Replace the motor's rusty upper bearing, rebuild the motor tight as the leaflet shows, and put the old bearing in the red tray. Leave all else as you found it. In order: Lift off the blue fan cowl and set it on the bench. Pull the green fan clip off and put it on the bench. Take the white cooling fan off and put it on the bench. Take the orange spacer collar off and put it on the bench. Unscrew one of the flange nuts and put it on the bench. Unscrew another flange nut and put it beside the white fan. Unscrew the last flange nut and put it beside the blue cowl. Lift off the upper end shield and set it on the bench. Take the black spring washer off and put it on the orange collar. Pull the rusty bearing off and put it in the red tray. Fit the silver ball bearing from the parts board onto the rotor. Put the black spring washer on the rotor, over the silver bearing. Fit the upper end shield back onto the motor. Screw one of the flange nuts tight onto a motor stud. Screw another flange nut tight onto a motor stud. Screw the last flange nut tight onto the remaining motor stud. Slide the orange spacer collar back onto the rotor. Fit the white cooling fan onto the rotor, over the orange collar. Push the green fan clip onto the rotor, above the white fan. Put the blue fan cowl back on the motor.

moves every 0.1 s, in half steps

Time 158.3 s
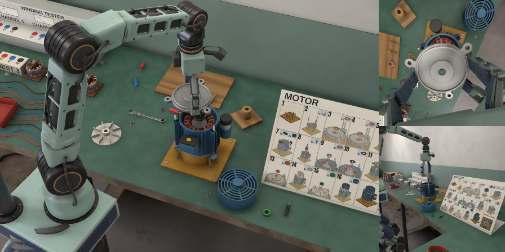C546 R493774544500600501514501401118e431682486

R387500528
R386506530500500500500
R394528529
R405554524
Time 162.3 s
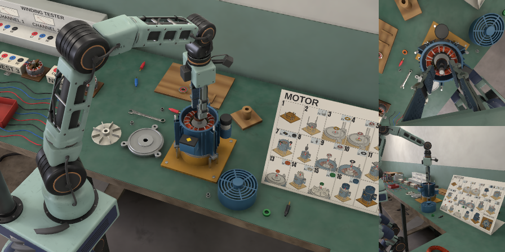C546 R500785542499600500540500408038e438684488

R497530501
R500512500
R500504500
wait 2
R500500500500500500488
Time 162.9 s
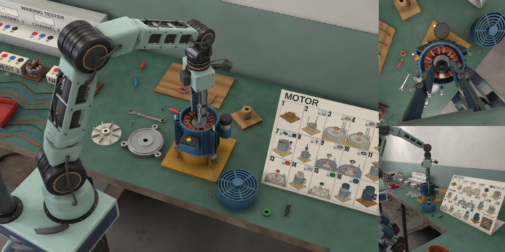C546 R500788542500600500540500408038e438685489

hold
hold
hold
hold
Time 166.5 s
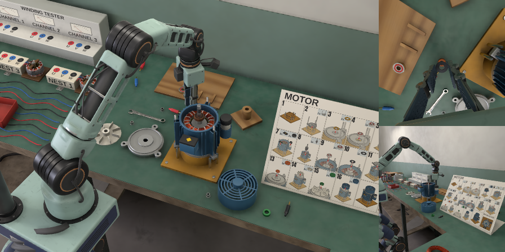C546 R493825585499600500540500408029e458707519

R498552499
R500530500
R500514500
R500504500501500498510
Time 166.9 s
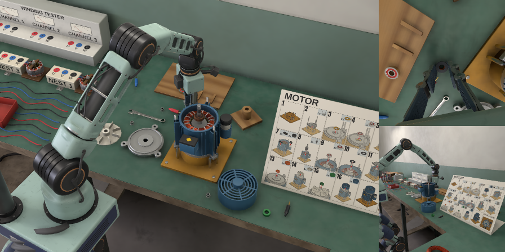C546 R493831585500600500540501408029e460710521

R500500500500500500509
R500500500500500500500
hold
hold
hold
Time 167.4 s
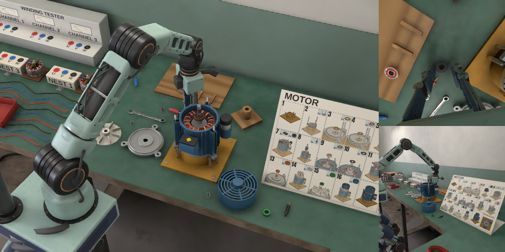C546 R493831585500600501540500408038e460710521

R502480501
R500454500
R500422496
R502396492
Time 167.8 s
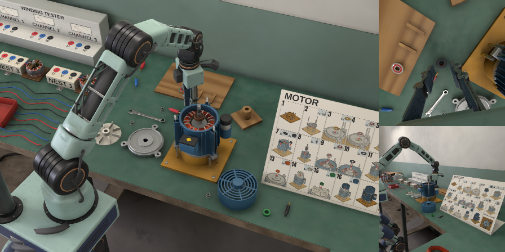C546 R493821585500600501540501408038e457706518

R503382486
R503380477499500502506
R505384464
R505392453
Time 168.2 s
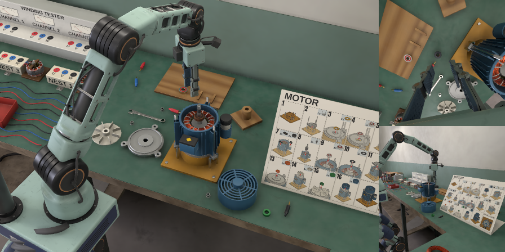C546 R494795580500600501540501408045e450696509

R510398435
R513412421
R515436404
R516456393
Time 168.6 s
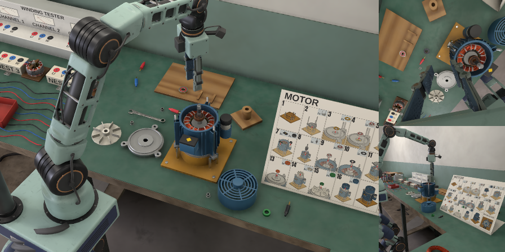C546 R497776563500600501540501408044e442688496

R516476393
R515498404
R510526435
R503548472
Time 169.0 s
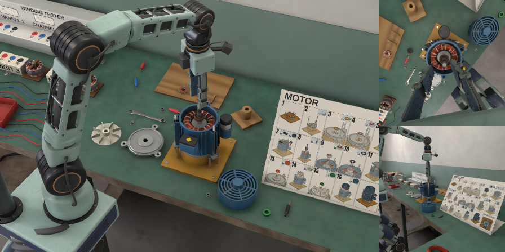C546 R500775543500600501540501408044e435684487

R503564495
R501566498
R500550500
R499530502e514504499
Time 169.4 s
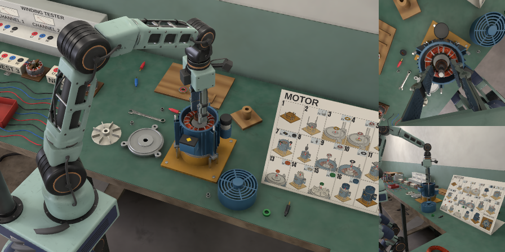C546 R500788542500600500540500408044e438685489

R500514500
R501504498500500500476
hold
R499500502
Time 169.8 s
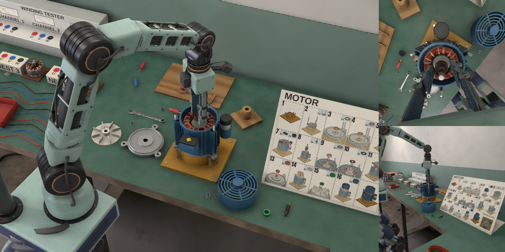C546 R500790542500600500540500408037e440685488

hold
hold
hold
hold
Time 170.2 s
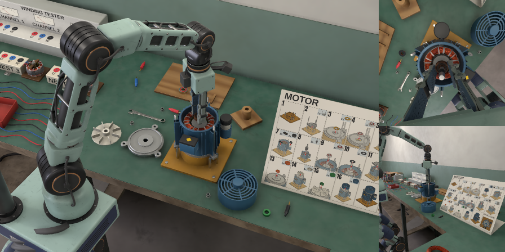C546 R500790542500600500540500408030e440685488

hold
hold
hold
R500488500
R500478500
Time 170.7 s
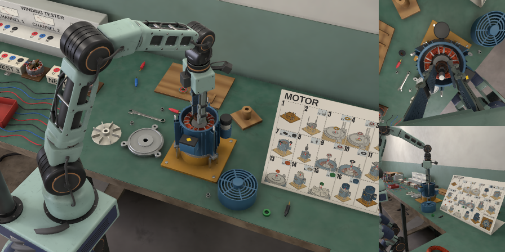C546 R500790542499600500540500408030e440685488

R502466501
R500466500
R500470500
hold
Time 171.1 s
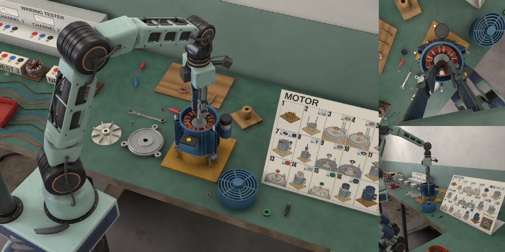C546 R500784542499600500540500408030e438685487

hold
hold
R500476500
R498454499
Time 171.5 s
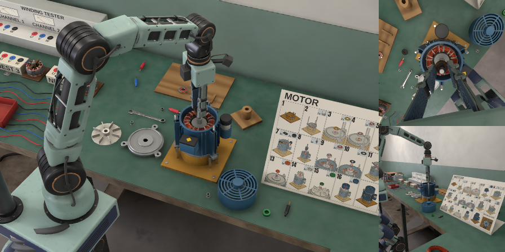C546 R500782542499600500540500408030e437684487

R493442501
R482442504501498498500
R447458515500492500500
R413484524499486502500
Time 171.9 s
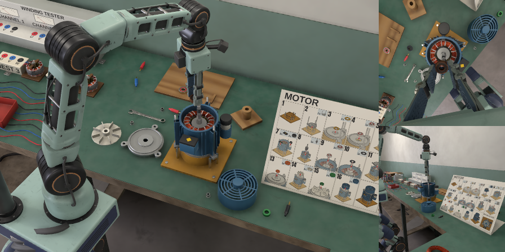C546 R495771544500600501542501409030e431682485

R393506531499482502500
R387508533500480500500
R386502532500480500500
R383500533499482502500
